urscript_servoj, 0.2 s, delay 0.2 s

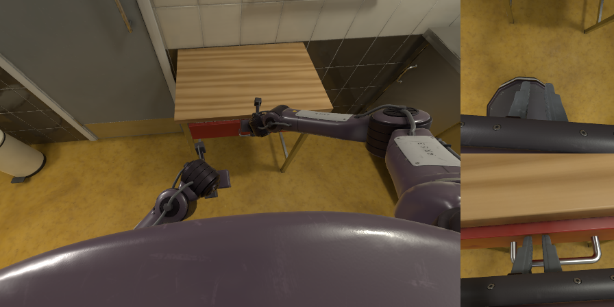R joints 61 32 -99 74 -23 -35 113, 626 -153 88, 60 2 -80, 0 -100 -2, 13. L joints -6 20 -47 127 2 -93 49, 331 19 196, 28 -10 -96, 0 -99 10, 20. Torso joints 767. Base. Camera 119 -8 784, 47 -5 -88, -11 -99 0
servoj([1.0640, 0.5623, -1.7324, 1.2872, -0.3992, -0.6138, 1.9721]) # right
rq_move(225) # right
servoj([-0.1052, 0.3482, -0.8223, 2.2136, 0.0373, -1.6228, 0.8613]) # left
rq_move(208) # left
set_torso([0.767])
set_base([0.000, 0.000, 0.0000])

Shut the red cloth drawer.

servoj([1.0657, 0.5410, -1.7241, 1.2437, -0.4010, -0.5928, 1.9606]) # right
